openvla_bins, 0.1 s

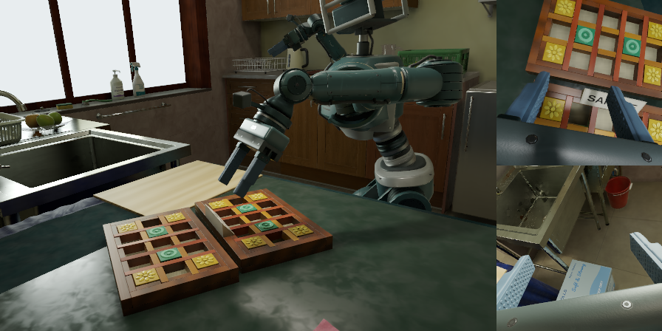R 103 -473 1637, -83 49 26, 18 -19 96, 110. L -28 33 718, -53 85 0, -42 -25 87, 66. Base. Camera 391, -4 -95 -30

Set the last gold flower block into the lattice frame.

done
